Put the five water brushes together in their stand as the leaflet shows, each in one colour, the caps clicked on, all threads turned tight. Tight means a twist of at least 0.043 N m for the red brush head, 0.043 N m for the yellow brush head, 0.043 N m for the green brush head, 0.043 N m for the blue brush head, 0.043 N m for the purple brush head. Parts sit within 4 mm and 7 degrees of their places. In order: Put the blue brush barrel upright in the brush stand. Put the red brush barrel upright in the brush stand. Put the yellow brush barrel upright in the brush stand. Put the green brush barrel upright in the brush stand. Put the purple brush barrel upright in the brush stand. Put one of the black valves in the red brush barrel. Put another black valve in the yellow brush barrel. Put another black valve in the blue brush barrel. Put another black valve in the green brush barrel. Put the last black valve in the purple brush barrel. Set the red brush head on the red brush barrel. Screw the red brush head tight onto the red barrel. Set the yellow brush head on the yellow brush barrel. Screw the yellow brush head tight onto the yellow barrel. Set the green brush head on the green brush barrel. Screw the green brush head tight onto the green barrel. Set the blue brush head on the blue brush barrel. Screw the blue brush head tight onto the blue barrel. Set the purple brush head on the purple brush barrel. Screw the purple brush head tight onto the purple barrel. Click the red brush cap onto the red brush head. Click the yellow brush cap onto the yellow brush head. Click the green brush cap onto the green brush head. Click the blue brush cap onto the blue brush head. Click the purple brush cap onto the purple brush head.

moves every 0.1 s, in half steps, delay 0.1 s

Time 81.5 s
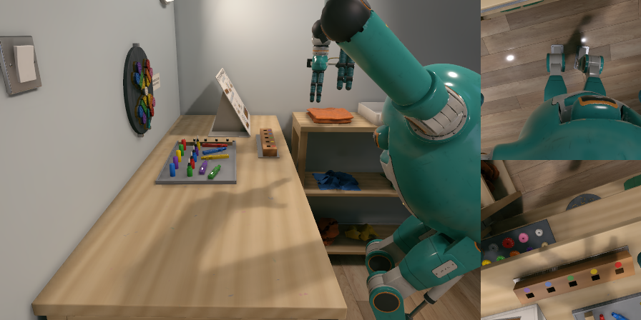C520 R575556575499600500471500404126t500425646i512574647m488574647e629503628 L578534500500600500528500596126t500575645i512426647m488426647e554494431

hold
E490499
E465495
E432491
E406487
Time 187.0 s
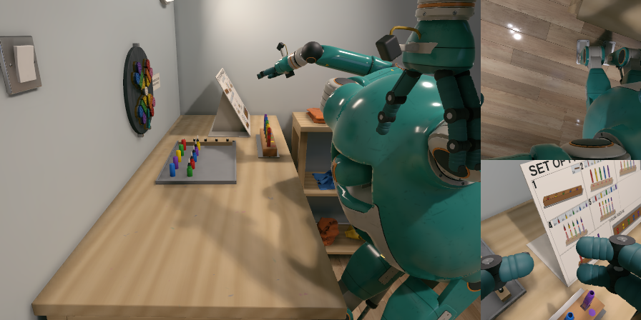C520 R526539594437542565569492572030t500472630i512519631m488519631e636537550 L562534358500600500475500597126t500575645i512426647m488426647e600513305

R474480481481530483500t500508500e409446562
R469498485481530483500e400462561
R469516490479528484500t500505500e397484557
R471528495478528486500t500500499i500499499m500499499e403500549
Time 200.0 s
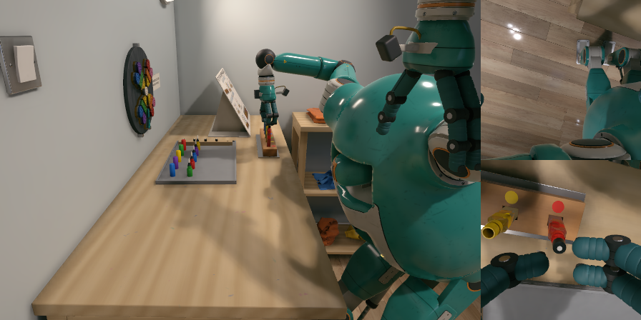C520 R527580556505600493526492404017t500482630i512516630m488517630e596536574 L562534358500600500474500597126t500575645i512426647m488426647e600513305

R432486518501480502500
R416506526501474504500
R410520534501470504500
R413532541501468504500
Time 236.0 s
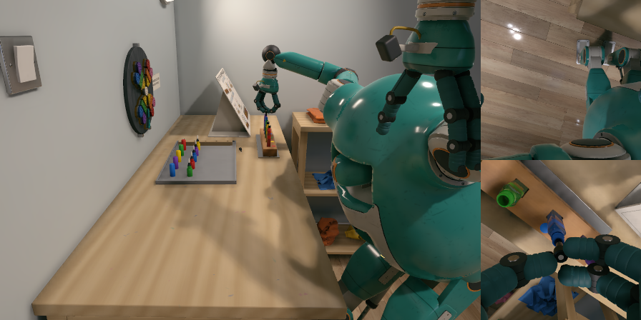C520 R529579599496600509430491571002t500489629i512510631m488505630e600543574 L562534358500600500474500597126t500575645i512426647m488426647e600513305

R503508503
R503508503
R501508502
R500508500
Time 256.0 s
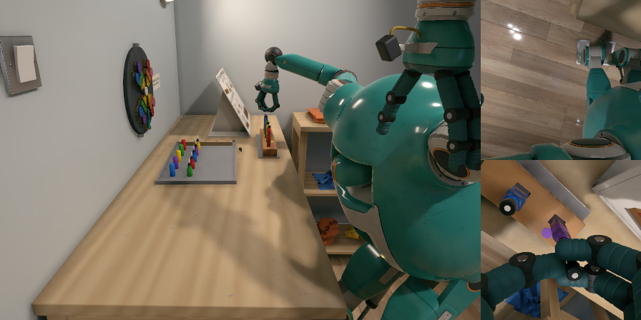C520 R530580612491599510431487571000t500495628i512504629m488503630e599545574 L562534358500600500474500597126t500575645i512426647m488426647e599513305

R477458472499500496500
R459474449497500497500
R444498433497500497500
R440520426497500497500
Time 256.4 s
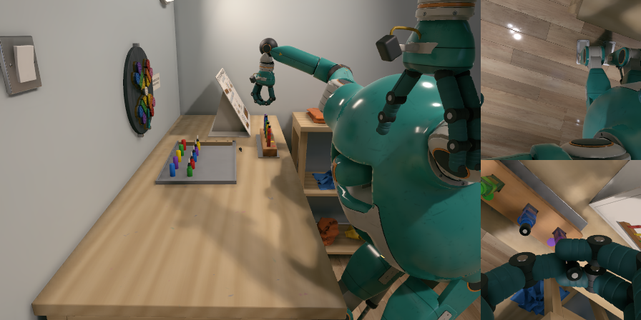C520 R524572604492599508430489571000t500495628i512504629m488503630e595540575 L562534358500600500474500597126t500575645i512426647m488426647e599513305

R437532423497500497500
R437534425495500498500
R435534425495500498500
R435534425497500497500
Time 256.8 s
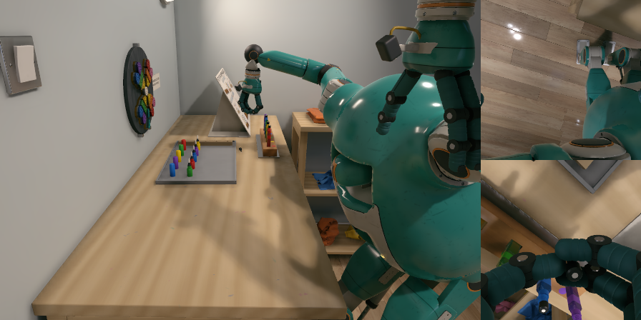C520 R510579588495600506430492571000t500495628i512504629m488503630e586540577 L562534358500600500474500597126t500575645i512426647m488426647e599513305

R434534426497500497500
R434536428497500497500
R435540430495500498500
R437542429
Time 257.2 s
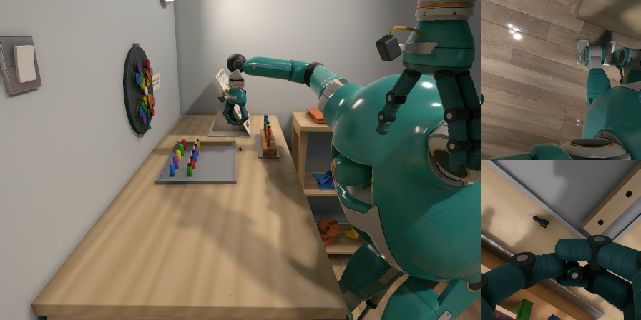C520 R496587572498600504430496571000t500495628i512504629m488503630e572538577 L562534358500600500474500597126t500575645i512426647m488426647e599513305

R443544435497500499500
R450546443497500499500
R462548458497500499500
R472546469496500499500
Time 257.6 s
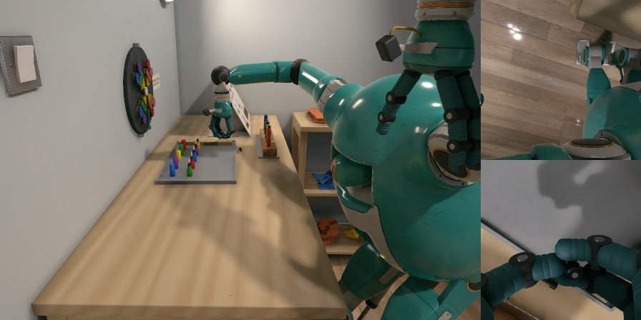C520 R484596558500600502430499572000t500495628i512504629m488503630e558535575 L562534358500600500474500597126t500575645i512426647m488426647e599513305

R486538484
R494528494
R499516498500500500500
R500504500
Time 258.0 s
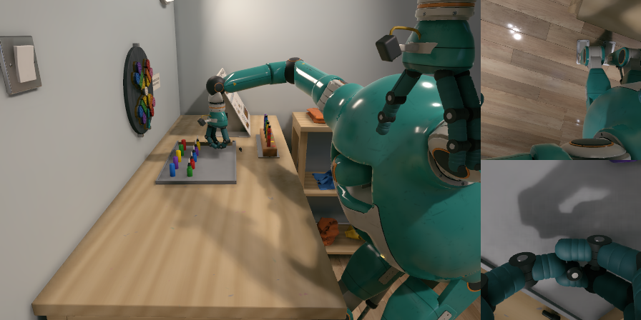C520 R481604555500600500430500572000t500495628i512504629m488503630e552534574 L562534358500600500475500597126t500575645i512426647m488426647e599513305

hold
hold
R500502500
R500508500
R500510500
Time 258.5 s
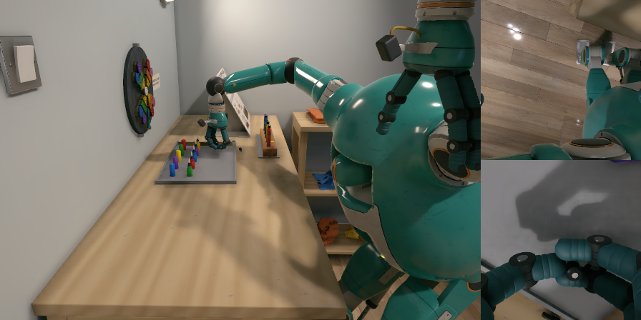C520 R481604555500600500430500572000t500495628i512504629m488503630e552534574 L562534358500600500474500597126t500575645i512426647m488426647e599513305

R500512500
R500512500
R501512502
R501512502
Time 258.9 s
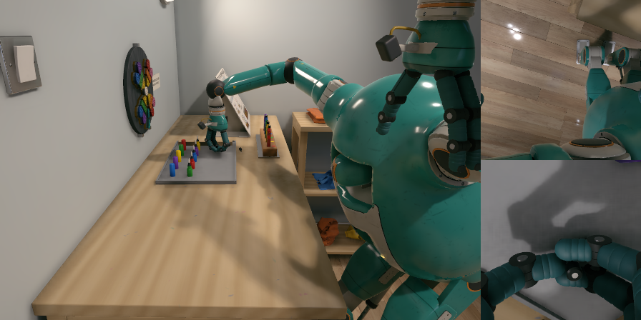C520 R481607555500600500430500572000t500495628i512504629m488503630e552534573 L562534358500600500474500597126t500575645i512426647m488426647e599513305

R500510500
R500506500
hold
hold
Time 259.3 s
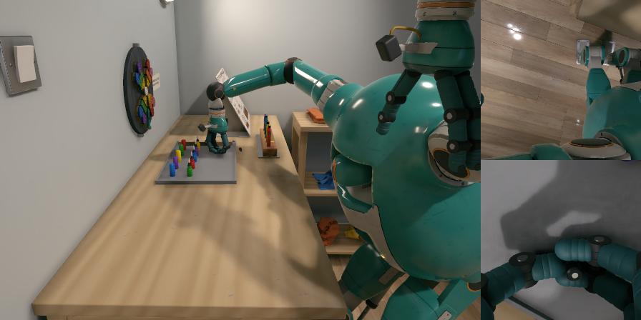C520 R481609555500600500430500572000t500495628i512504629m488503630e551534573 L562534358500600500474500597126t500575645i512426647m488426647e599513305

hold
Rt500500499i500499500m500500499
Rt500491502i500508501m500509500
Rt500483502i500512501m500517501
Rt500482503i500519501m500520501
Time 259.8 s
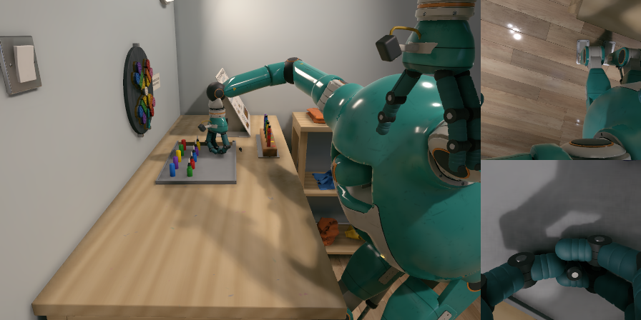C520 R481609555500600500430500572000t500493628i512506629m488505629e551534573 L562534358500600500474500597126t500575645i512426647m488426647e599513305

Rt500487502
Rt500493501
Rt500495501
Rt500496501
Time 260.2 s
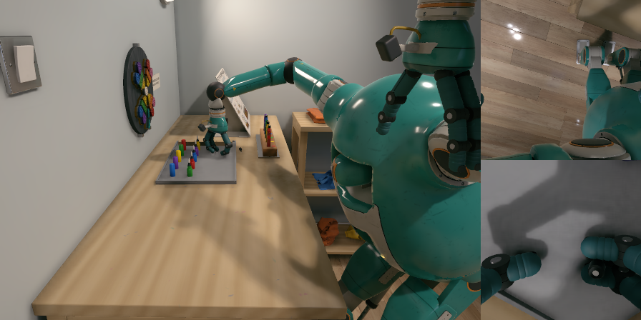C520 R481609555500600500430500572031t500476630i512523630m488523630e551534573 L562534358500600500474500597126t500575645i512426647m488426647e599513305

Rt500497500
Rt500498499
hold
Rt500501499
Rt500502500
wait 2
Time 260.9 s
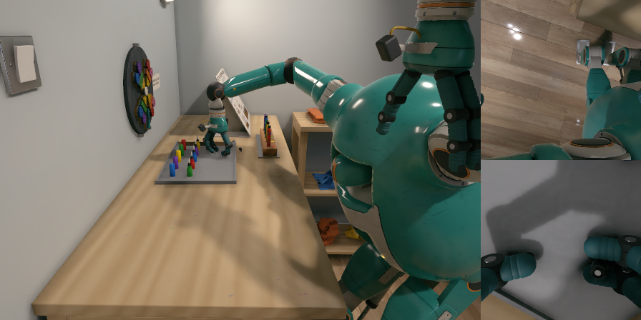C520 R481609555500600500430500572034t500474629i512525630m488524630e551534573 L562534358500600500474500597126t500575645i512426647m488426647e599513305

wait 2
Rt500492501i500509502m500509502
R500498500t500489507i500517513m500517513
R500496500t500486512i500517514m500516513
Ri500515512m500514511
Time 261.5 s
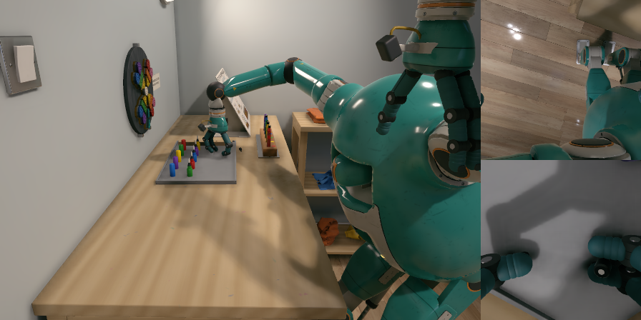C520 R481608555500600500430500572045t500468632i512530634m488530634e552534573 L562534358500600500474500597126t500575645i512426647m488426647e599513305

R498510505i500516507m500514506
R498514505t500496503i500516505m500513505
R499514504t500494501i500517503m500512503
R500514506t500496499i500516502m500510502
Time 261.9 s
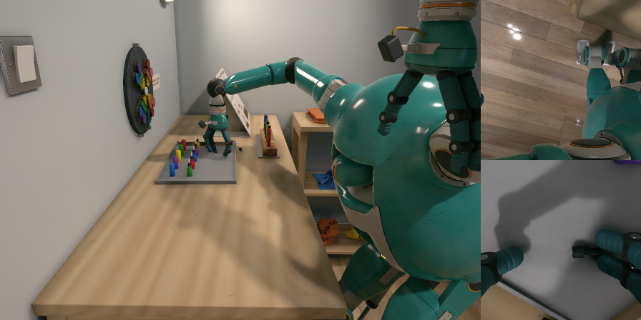C520 R481605555499600501430499571060t500461642i512536644m488539644e552534574 L562534358500600500475500597126t500575645i512426647m488426647e600513305

R500512506t500500497i500515501m500509501
Rt500501500i500513501
R499510504i500510500m500507500
Ri500508500
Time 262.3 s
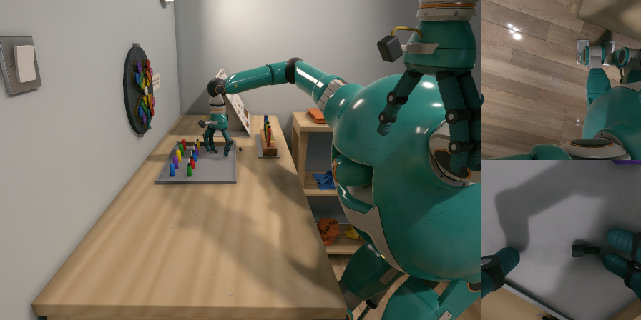C520 R481605555499600501430498571070t500458641i512545645m488543645e553534574 L562534358500600500474500597126t500575645i512426647m488426647e599513305

Rt500500501i500505500
R499508504i500503500m500503500
Ri500501500m500502500
Ri500500499m500501499
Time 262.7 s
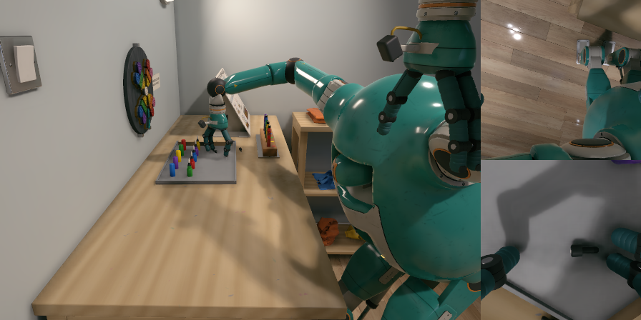C520 R481605555499600501430499571073t500457642i512548645m488546645e552534574 L562534358500600500474500597126t500575645i512426647m488426647e599513305

Ri500499500m500500499
R501506502t500502497i500493495m500494495
R501492502t500508492i500483487m500485487e499492498
R500476500t500512488i500483488m500485488
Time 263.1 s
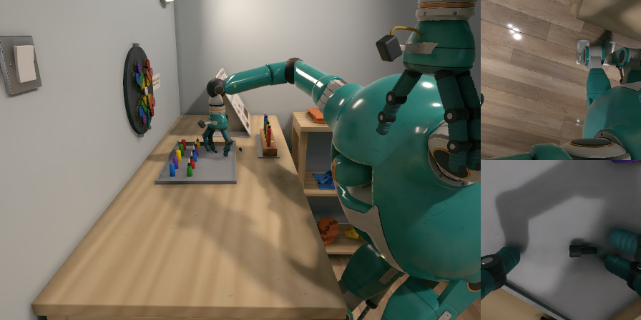C520 R481605555500600500430500572066t500459641i512543641m488541641e552534574 L562534358500600500474500597126t500575645i512426647m488426647e599513305

R499464498499508498500i500487492m500488492
R499464498500520500500t500505494i500490497m500490497
R498476501500536500500t500502498i500494499m500494499
R498490501502548499500t500503500i500495500m500495500
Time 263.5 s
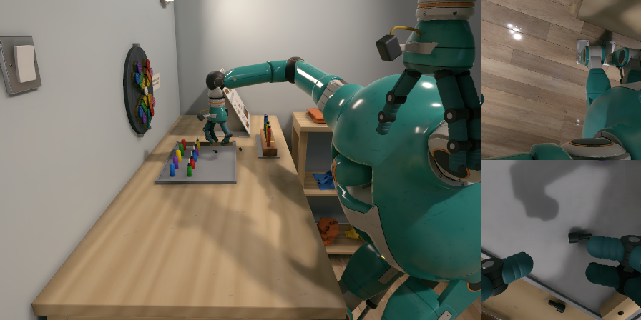C520 R481598555500600500438500578037t500471629i512525631m488525631e553533574 L562534358500600500474500597126t500575645i512426647m488426647e599513305

R498498501502556499500t500506501i500495500m500495500
R498500501502558499500t500507500
R501500502500556500500i500497500
R501500504500556500500t500503500
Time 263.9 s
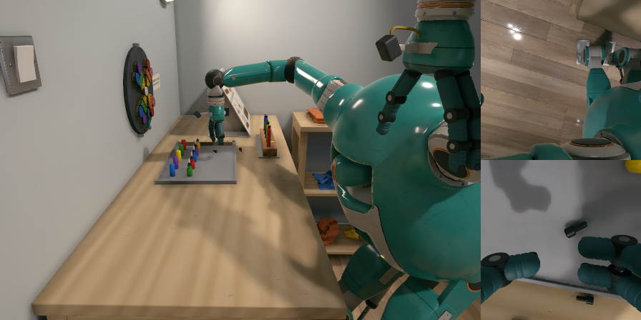C520 R481598555501600500474500597026t500477630i512520631m488520631e552533574 L562534358500600500474500597126t500575645i512426647m488426647e599513305

R503500503502558499500t500498500e502492499
R503500503502558499500t500500499i500498499m500498499
R503500503502556499500t500502500i500499500m500499500
R504500505500556500500t500503500i500499500m500499500
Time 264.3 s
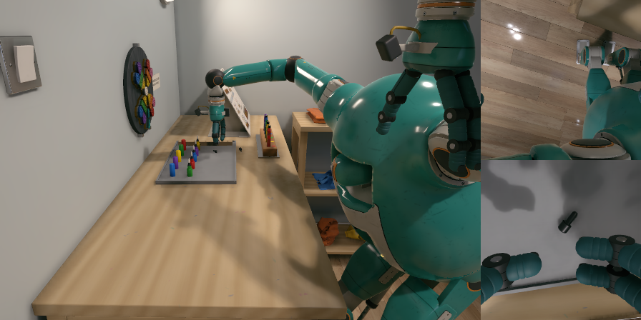C520 R481598556501600500517499599024t500477629i512518630m488518630e552532573 L562534358500600500474500597126t500575645i512426647m488426647e600513305

R504500505500556500500t500504499i500497499m500498499
R504500505502556499500t500501500i500501500m500501500
R503500503502558499500
R503498503502558499500
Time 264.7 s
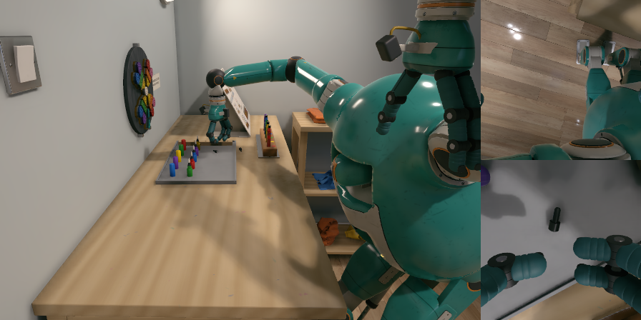C520 R482598557502600500556499583020t500481629i512518630m488518630e553533574 L562534358500600500474500597126t500575645i512426647m488426647e600513305

R503498503502556499500e506492500
R503500503503556501500
R505500502503558501500
R503500503500556500500
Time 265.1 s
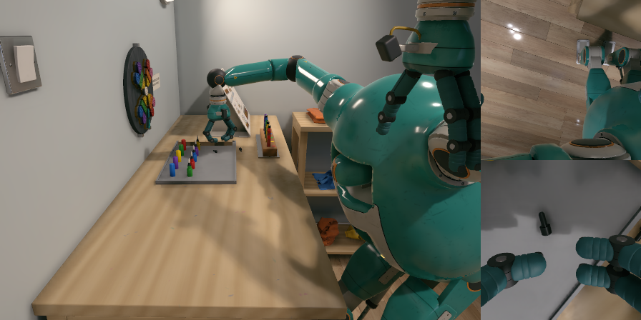C520 R483597558502600500585498552022t500480629i512519630m488519630e554532574 L562534358500600500474500597126t500575645i512426647m488426647e599513305

R504500505500556500500
R503500503502558499500
R503500501502556499500
R501502502502556499500
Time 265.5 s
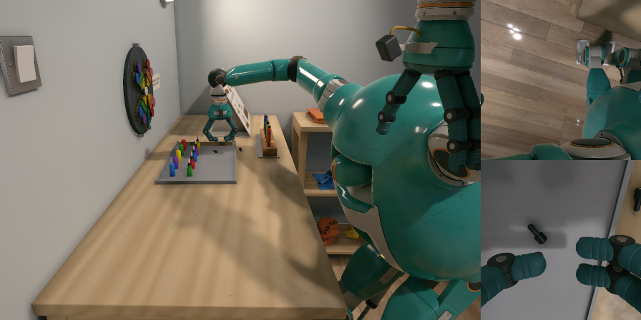C520 R484597559502600500599498512022t500480629i512519630m488519630e555532574 L562534358500600500474500597126t500575645i512426647m488426647e599513305

R499504503502558499500
R498504501500558500500e499492498
R497504499501556502500
R497504499503556501500
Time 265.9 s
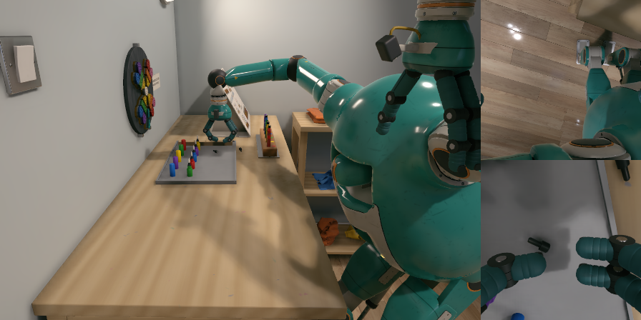C520 R483598559502600499595498470022t500480629i512519630m488519630e555532574 L562534358500600500474500597126t500575645i512426647m488426647e599513305

R497504499502558499500e496510501
R497504497502558499500
R495504498502556499500
R495504498502556499500
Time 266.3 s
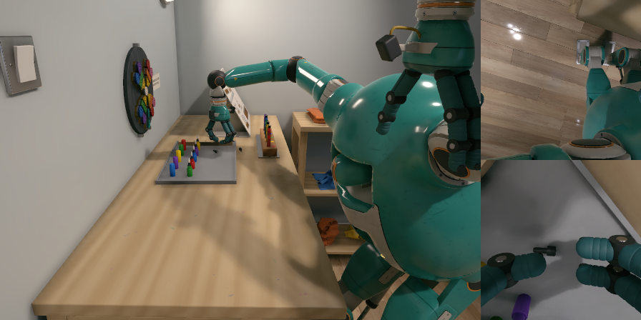C520 R483599558502600499574498433022t500480629i512519630m488519630e554533574 L562534358500600500475500597126t500575645i512426647m488426647e600513305

R497504497500558500500
R497504497501558502500
R495504498503556501500
R495504498502556499500
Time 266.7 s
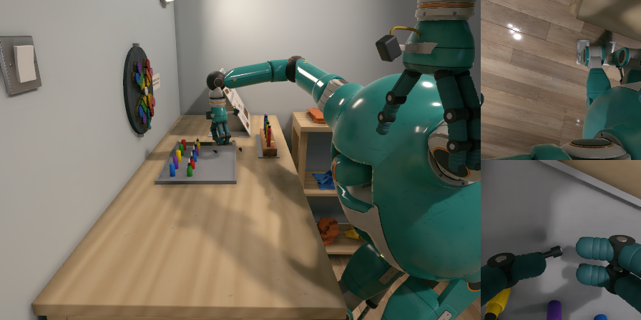C520 R482600558501600499540499408022t500480629i512519630m488519630e554533574 L562534358500600500475500597126t500575645i512426647m488426647e600513305

R495504498502556499500
R495504498502558499500
R495506498502558499500
R495506498500554500500
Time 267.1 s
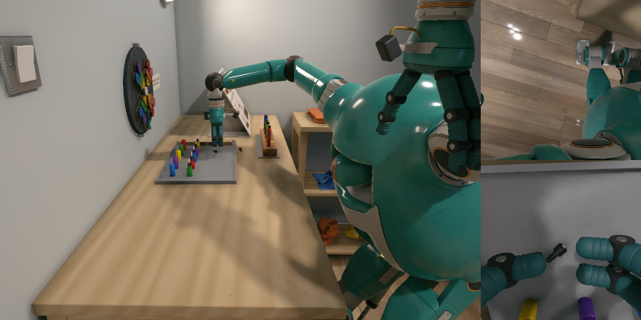C520 R481601557502600499498499400022t500480629i512519630m488519630e552532573 L562534358500600500474500597126t500575645i512426647m488426647e600513305

R497508497501546502500
R497510499503534501500e497492497
R500508500500518500500
hold
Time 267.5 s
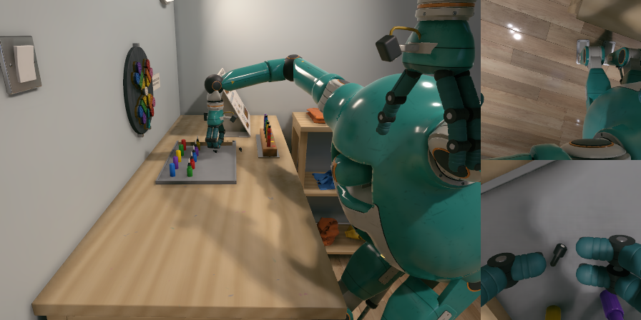C520 R480603557501600500468500405022t500480629i512519630m488519630e551531573 L562534358500600500474500597126t500575645i512426647m488426647e600513305

R500500500500500500500
hold
R500500500500498500500
R502502499501490502500
